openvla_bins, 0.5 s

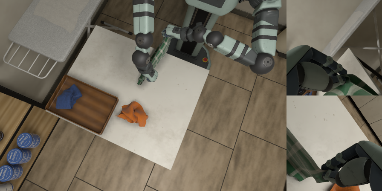R 16 -98 963, -35 8 93, 84 47 27, 0, tips 13 32 105, 22 40 105, 7 42 106, -8 36 47. L 117 -313 1016, -35 8 93, 84 47 27, 0, tips 11 -33 105, 22 -39 104, 4 -42 106, -8 -36 47. Base. Camera 1065, -1 -27 -96

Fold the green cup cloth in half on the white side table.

179 163 166 132 121 129 0 128 128 128 128 128 128 128 128 128 128 128 128 179 162 166 132 121 129 0 128 128 128 128 128 128 128 128 128 128 128 128 128 128 128
